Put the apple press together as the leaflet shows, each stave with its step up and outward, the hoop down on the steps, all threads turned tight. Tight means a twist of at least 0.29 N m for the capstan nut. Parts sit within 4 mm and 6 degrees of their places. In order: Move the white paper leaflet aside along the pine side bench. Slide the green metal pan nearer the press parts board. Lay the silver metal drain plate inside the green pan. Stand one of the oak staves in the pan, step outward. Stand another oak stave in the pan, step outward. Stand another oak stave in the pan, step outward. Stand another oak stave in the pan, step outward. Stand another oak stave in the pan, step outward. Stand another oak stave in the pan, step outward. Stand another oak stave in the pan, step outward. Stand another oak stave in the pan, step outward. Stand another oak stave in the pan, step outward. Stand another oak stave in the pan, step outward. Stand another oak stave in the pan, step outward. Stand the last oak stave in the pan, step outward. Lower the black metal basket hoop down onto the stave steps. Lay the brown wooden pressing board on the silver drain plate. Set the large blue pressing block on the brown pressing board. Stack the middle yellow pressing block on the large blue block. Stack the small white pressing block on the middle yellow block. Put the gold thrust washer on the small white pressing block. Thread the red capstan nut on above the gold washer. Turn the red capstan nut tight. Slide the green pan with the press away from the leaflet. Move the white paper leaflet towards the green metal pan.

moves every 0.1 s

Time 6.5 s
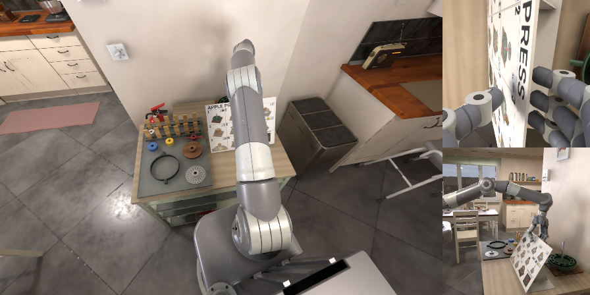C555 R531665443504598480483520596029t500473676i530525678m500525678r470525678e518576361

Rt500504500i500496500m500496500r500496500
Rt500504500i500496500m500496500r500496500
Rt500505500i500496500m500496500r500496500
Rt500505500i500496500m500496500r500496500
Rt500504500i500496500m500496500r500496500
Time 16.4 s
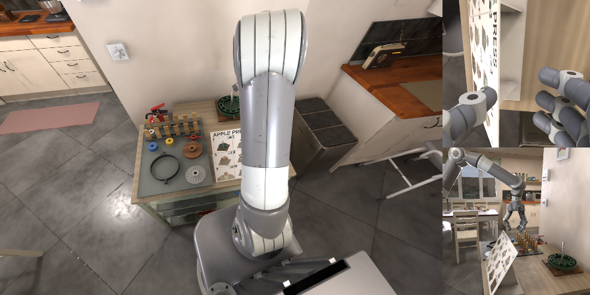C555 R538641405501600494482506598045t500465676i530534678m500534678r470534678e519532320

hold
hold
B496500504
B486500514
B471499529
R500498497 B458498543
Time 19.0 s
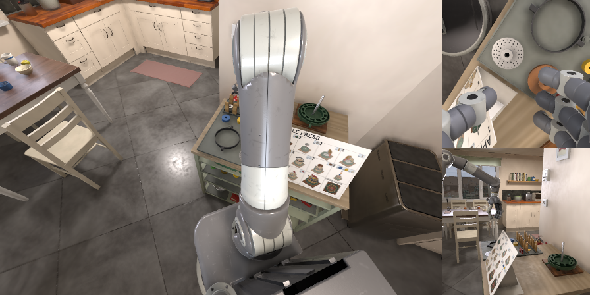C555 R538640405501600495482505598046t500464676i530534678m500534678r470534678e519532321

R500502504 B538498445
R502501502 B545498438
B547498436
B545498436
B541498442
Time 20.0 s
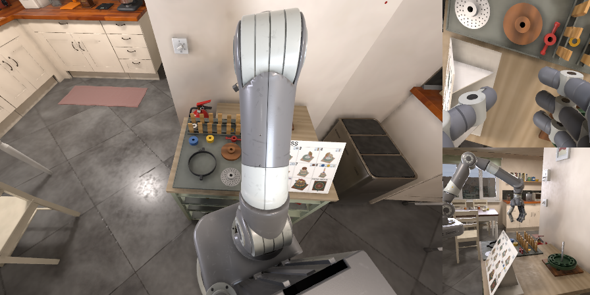C555 R538641405501600494482506598046t500465676i530534678m500534678r470534678e519532320

R499500500
hold
hold
hold
Rt500498501i500502501m500501501r500502501
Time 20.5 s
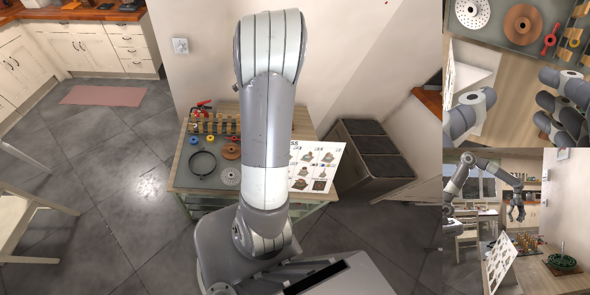C555 R538641405501600494482506598046t500464676i530534678m500534678r470534678e519532320

Rt500487504i500519503m500512503r500519503
Rt500467506i500549501m500532505r500549501
Rt500454502i500568491m500543502r500568491
Rt500457498i500570477m500543497r500570477
Rm500529495
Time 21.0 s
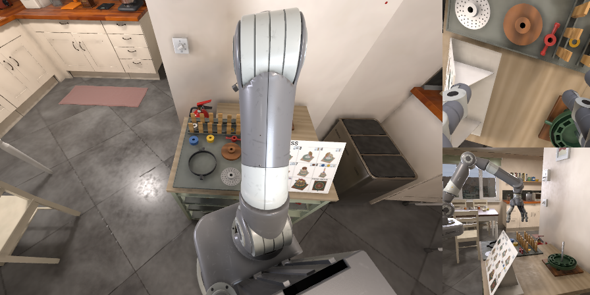C555 R538641405501600494482506598126t500425681i530599674m500575682r470599674e519532320

Rt500483495i500522486r500522486
Rt500491496i500510492r500510492
Rm500502499r500505496
R501500501t500498499m500498500
R505502505501502500500t500504502i500499502m500491503r500498502
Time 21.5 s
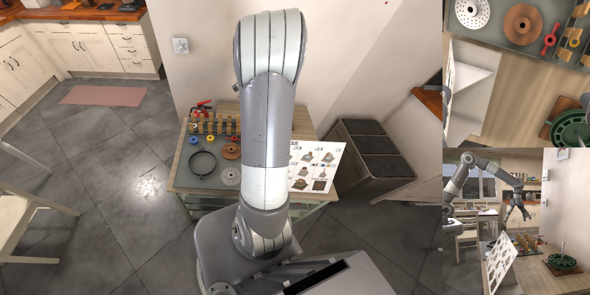C555 R538641405501600494482506598152t500409676i530624657m500589678r470624657e520532320

R510503509502503500500t500504500i500501499m500496500r500501500
R515505514502504500500t500503501i500500501m500496501r500500501
R517506517503506501500t500498498i500501499m500503498r500502498
R518506518503506501500t500502499i500501499m500499499
R519506518503506500500t500509499m500493499
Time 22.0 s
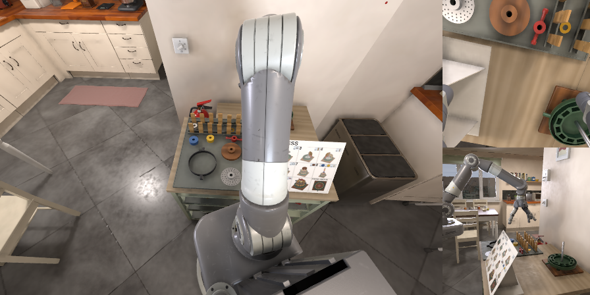C555 R546643413500600498491502600150t500412677i530624657m500585679r470622659e521536326

R519506517503506500500t500503501i500499501m500495501r500501499
R518506517503506500500t500500499i500501500m500501499r500504497
R519507518504506500500t500505499m500497499
R518508518504505500500t500510499m500491499
R518508517503505500500t500510499m500489499
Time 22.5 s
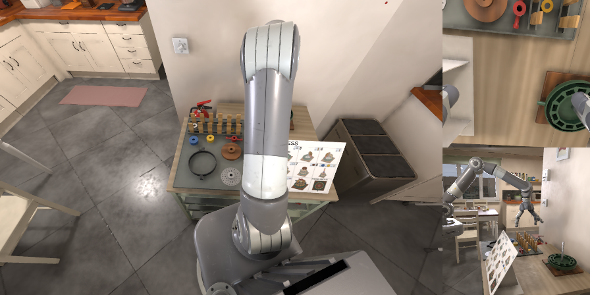C555 R556647422500600504502496600132t500421676i530624658m500576678r470624658e525541334

R518509517503506500500t500509500m500489500
R519510518504506500500t500507500m500495500
R518511518504506499500m500495500
R518512517504506499500t500506500m500495500
R518513517504506499500t500507500m500495500
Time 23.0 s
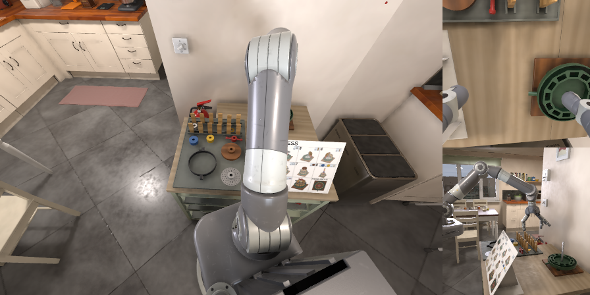C555 R566653432501600509514491599111t500431676i530623658m500565678r470625657e529548342

R519514517503506500500t500508499m500495500
R519514518503506500500t500508500m500495500
R518516518504506499500t500508500m500495500
R518517518504506499500t500507500m500489500
R518517517503505499500t500507500m500495500
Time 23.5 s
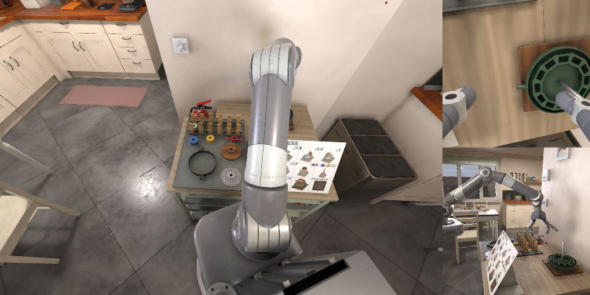C555 R577662442503599514525485596093t500441676i530623658m500557678r470625657e534558350

R518518518503505499500t500507500m500490500
R518519518504506499500t500507500m500495500
R518520517504506499500t500507500m500490500
R518521517503506499500t500509500m500495500
R518526517503506498500t500509500m500495500
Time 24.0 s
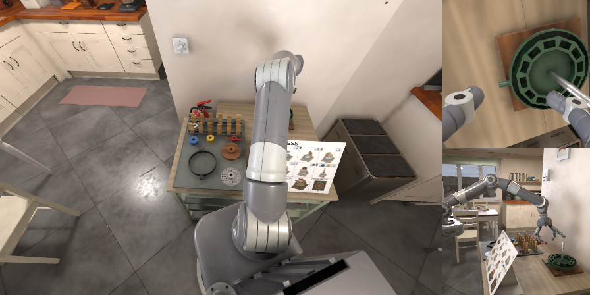C555 R587672452507598518535480592072t500450676i530623658m500546678r470625657e539570358

R518537517504506498500t500505500m500495500
R515546515503505499500t500505500m500495500
R509551509502503499500t500504500m500495500
R504548504t500503499i500501499r500499500
R501534501t500502500r500500499
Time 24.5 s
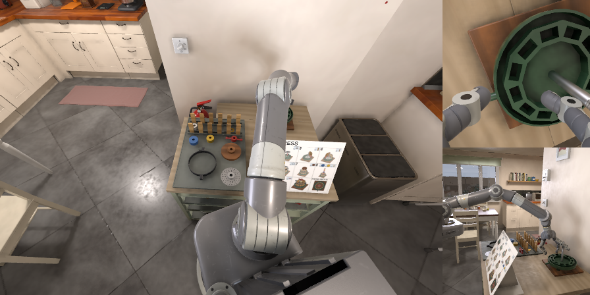C555 R593696458510597521541477588059t500458676i530623658m500540678r470624657e544589364

R500519500t500505499m500493499r500499501
R500508500t500501500i500502498m500499500r500501499
Ri500503497
hold
hold
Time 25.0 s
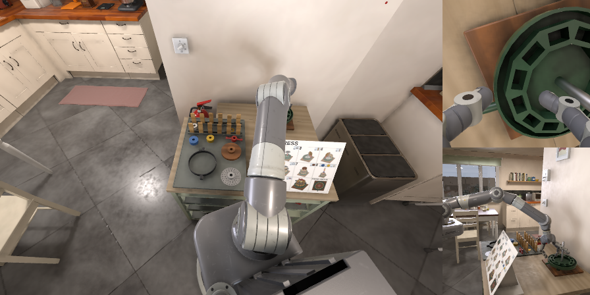C555 R594702459510597522541476588055t500460676i530622659m500538678r470624657e544591365

R500508500
R500517501t500501500i500502498m500499500
R500522500i500503497
R500519500501500500500
R500511500i500504496
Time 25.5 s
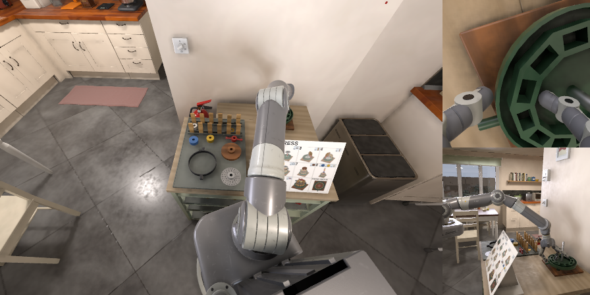C555 R594710459510597522541476588054t500460676i530622660m500537678r470624657e545597366

R500503500
hold
Rt500504500i500503497m500496500
Rt500512500m500488500
Ri500503497m500488500
Rt500501500m500499500
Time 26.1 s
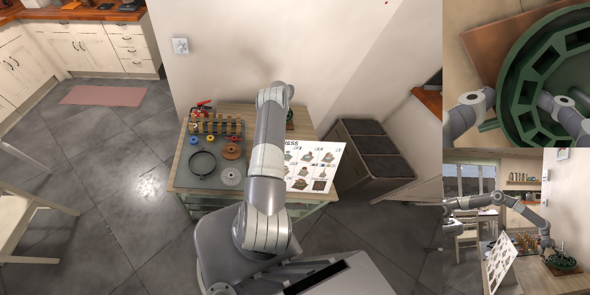C555 R594711459510597522541475588043t500465676i530621660m500531679r470624657e546597367

Rt500510497i500501499m500484495r500498502
Rt500522492i500498501m500467486r500496504
Rt500532487i500495504m500455478r500493506
Ri500493505m500457479r500492506
Rt500534487i500495504m500455478r500492506
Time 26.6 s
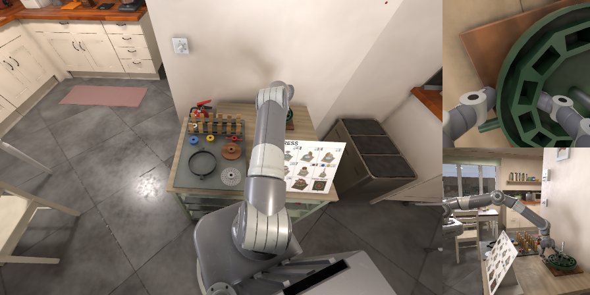C555 R594711459510597522541475588040t500466675i530613667m500529677r470618662e546597366

Rt500533487i500497502r500492506
Ri500499500r500492505
Rr500492505
R499500497i500501499r500492505
R496501493r500492505
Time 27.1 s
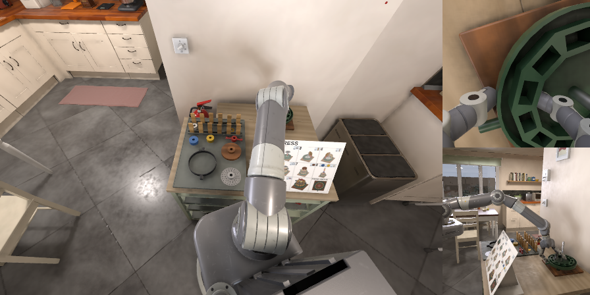C555 R593711458511597523541475588040t500467675i530603673m500530677r470607670e545596366

R493502484m500454478r500492504e492487499
R489503476t500530488r500491504
R485503469
R483504464t500519492m500441473r500495503
R481504459t500510496
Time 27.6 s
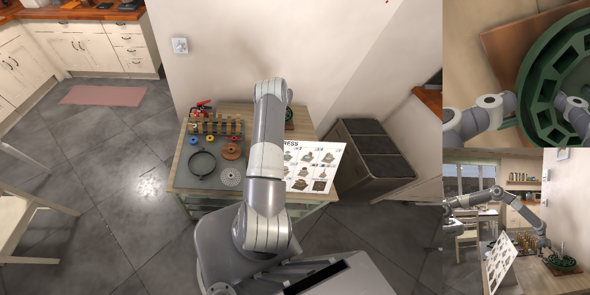C555 R590711451511596524541473587039t500492667i530603673m500554681r470596675e540587363

R479503455m500428470
R476503453t500500501m500422470
R475502452t500499501
R477502457
R483503468
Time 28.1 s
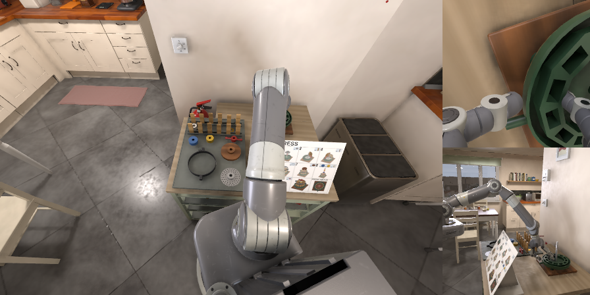C555 R584711438511597523541474588043t500495666i530603673m500562681r470594677e538577359

R487503477
R489503480
hold
hold
R499497497500500500500
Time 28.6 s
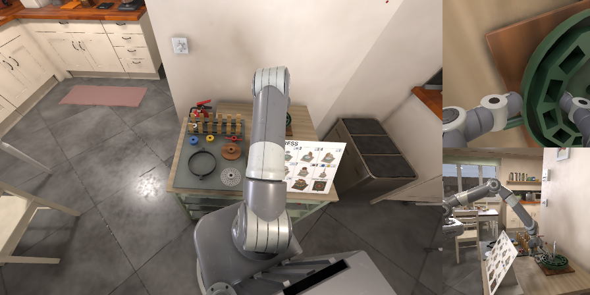C555 R584711437511597523541474588039t500495666i530603673m500558681r470594677e538576359

R499497498m500424471
Rt500504498
hold
Rt500509497
hold
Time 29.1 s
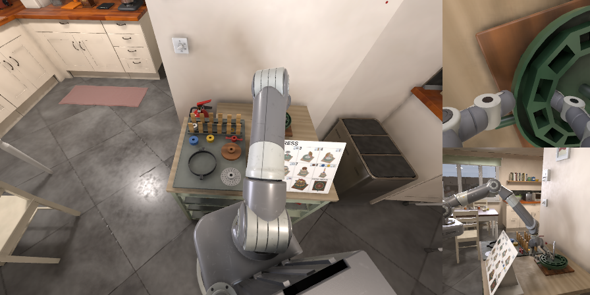C555 R585710439511597522541475588037t500487668i530603673m500547681r470594677e538577360

R495501490
R494501487501500501500
R491501481
R487500473
R483500465t500508497
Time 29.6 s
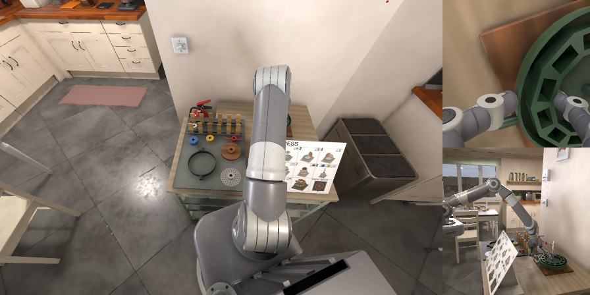C555 R583711435511597523541474588038t500491667i530603673m500553681r470594677e538574358

R480500459
R479499456
R478499455t500501499
R478499456
R477499455
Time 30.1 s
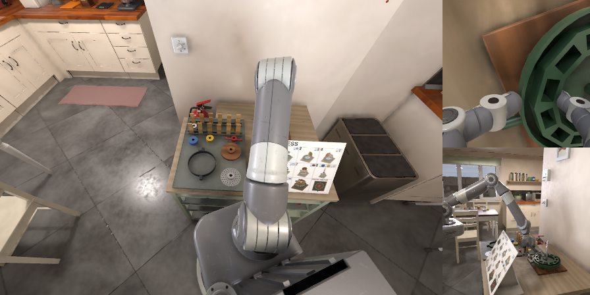C555 R577711423511597523541474588038t500494666i530603673m500556681r470594677e537566354

R477499456t500501500
R477499457
R480499462
R482499468
R485499474
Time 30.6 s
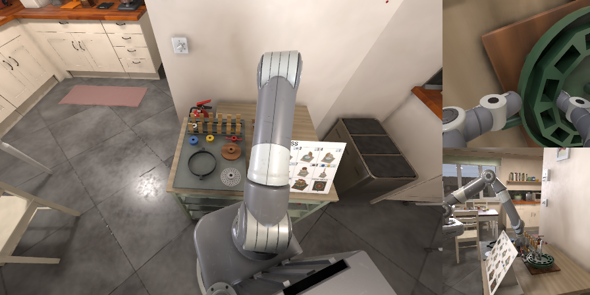C555 R573711413511597523541474587038t500494667i530603673m500555682r470594677e537561350

hold
hold
hold
R488499480
R486500477
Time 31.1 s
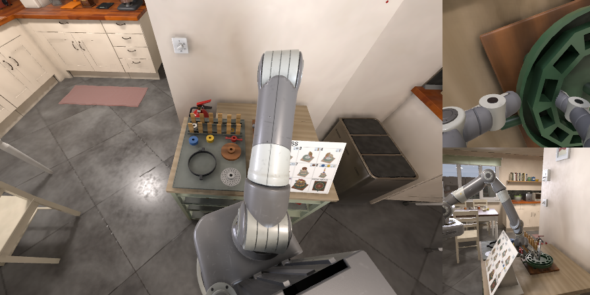C555 R572711412511597523541474587038t500493667i530603673m500554682r470594677e537560349

R485500474
R484499473
R485499475
hold
hold
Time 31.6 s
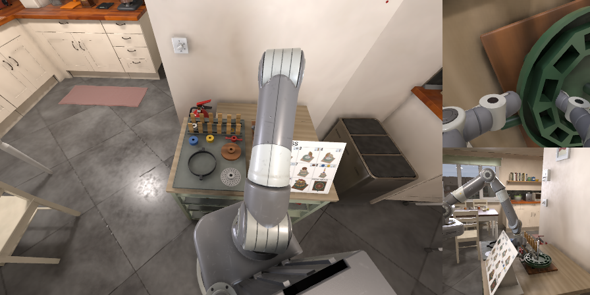C555 R571711409511597523541474587037t500493667i530603673m500554682r470594677e537558348

hold
R490500485
R492500489
R494500493
R496501498t500505498
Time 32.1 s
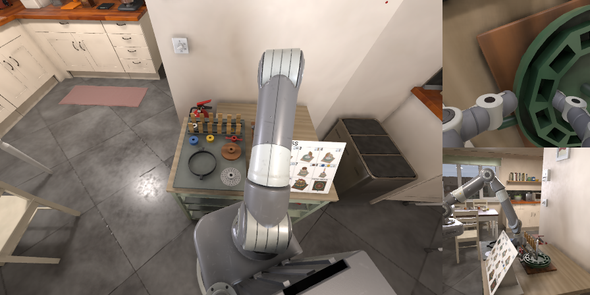C555 R571710410511597523542475587037t500488668i530603673m500549681r470594677e538559350

R498502501
R500502504t500507497i500504498m500448482
R501503507t500505499i500501499m500484498
R502501509i500501500m500502501
R503493509t500508498i500499501m500504500
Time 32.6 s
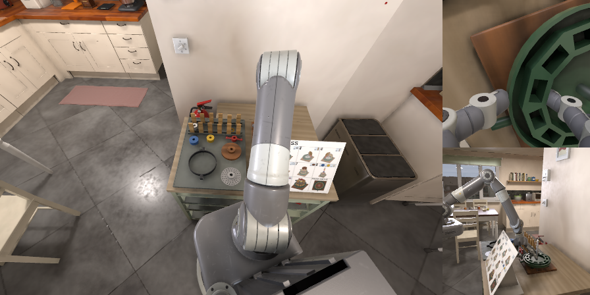C555 R572710413510597522542476588040t500481671i530604673m500544682r470594677e538560352

R503484509t500507498i500496503m500505500
R503480508t500507497m500505500
R503480506t500506497i500502499m500502500r500504498
R502490502i500506496m500498500r500506497
R500497500t500485503i500513492m500495498r500517491
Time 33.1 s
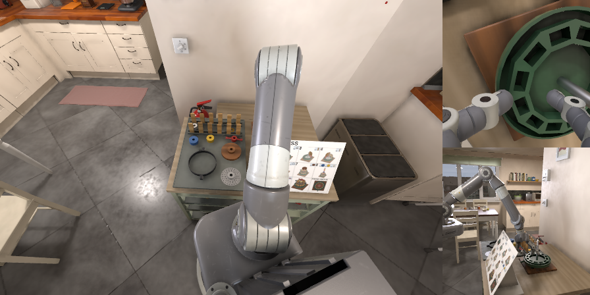C555 R573702415510597523541475588040t500484670i530603673m500547681r470598675e535556348

Rt500480505i500516489m500493498r500519489
Rt500480505i500512491m500492497r500518488
R500499500i500514489m500494498r500514490
R500491500t500492502r500510492
R500480500i500510491r500507494
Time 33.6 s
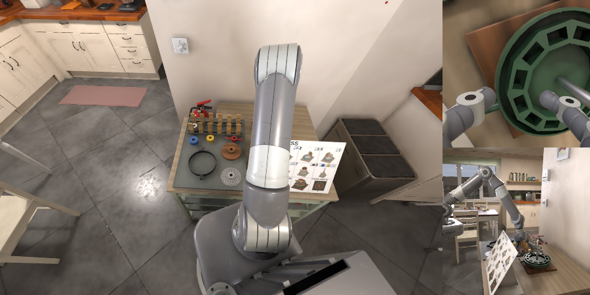C555 R573699415510597523541475588052t500462675i530618663m500538678r470622660e535555347

R500463500i500508493
R499448499i500505496
R498437498499502500500i500505496
R497434496499505501500i500503497
R492434493500510502500
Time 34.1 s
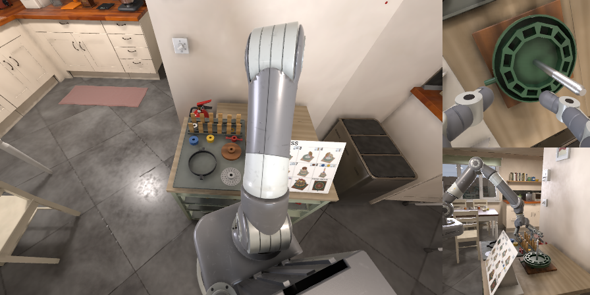C555 R572669413511597523546475585054t500461676i530623659m500538678r470624657e527541333

R488436488500516503500i500502498
R480444481500525505500
R474455475501532507500i500504496
R472470473502535507500
R473483473503535507500e484488467
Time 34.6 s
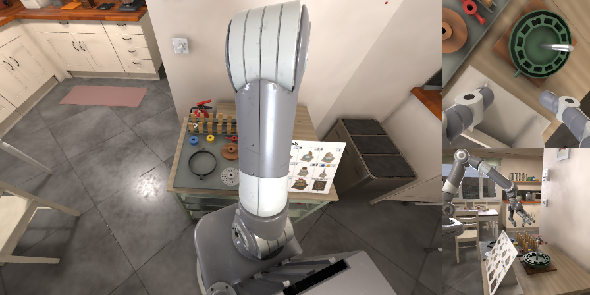C555 R560644402511597521585480548054t500461676i530622659m500538678r470624657e517528311

R475492475503533506500i500504496
R476497478503530504500
R478500478504528503500
R479503480504526503500
R481505481504524502500
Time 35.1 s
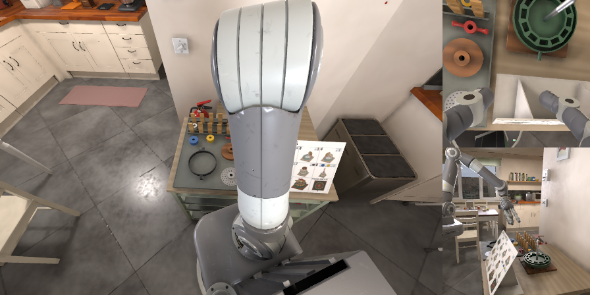C555 R548644390516596522599485495054t500461676i530622660m500538678r470624657e513524296

R482506483504523502500
R482507483504522502500e496498485
R482509482504523501500e489500488
R482512483505523500500e478502490
R481513483505523499500t500499500e468506492
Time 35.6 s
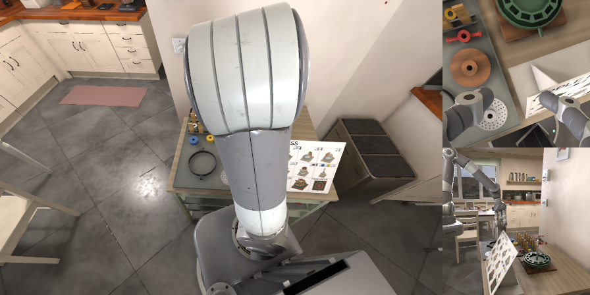C555 R538649380524595522587489453054t500461676i530622660m500538678r470624657e507523288

R478518480505526499500e453513493
R475524476506531499500e437522494
R473529475506534497500e433529495
R473531476506533496500e436534496
R475532476505532496500
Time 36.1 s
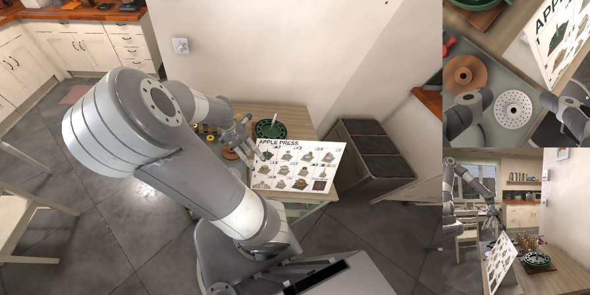C555 R525663367540590514544494411054t500460676i530622660m500538678r470624657e475537285

R476535478505531496500
R476541479504530496500
R479549481503526497500
R485558486502520498500e467549520
R491562491500513499500e476545527
